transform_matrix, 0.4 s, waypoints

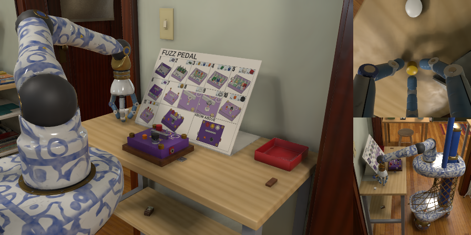R 519 288 20, 0 1 -100, 21 -98 -1, 31, tips 0 -24 147, 20 12 146, -20 12 147. Base. Camera -272 -591 432, 74 58 -34, 62 -78 0
matrix: 0.979 0.206 -0.001 0.519 0.206 -0.978 0.006 0.288 0.001 -0.006 -1.000 0.020; gripper: 0.031; thumb: 0.000 -0.024 0.147; index: 0.020 0.012 0.146; middle: -0.020 0.012 0.147
base: 0.000 0.000 0.000

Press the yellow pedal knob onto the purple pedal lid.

matrix: 0.979 0.206 0.000 0.519 0.206 -0.978 0.006 0.288 0.001 -0.006 -1.000 0.020; gripper: 0.020; thumb: 0.000 -0.017 0.147; index: 0.016 0.010 0.146; middle: -0.016 0.010 0.147
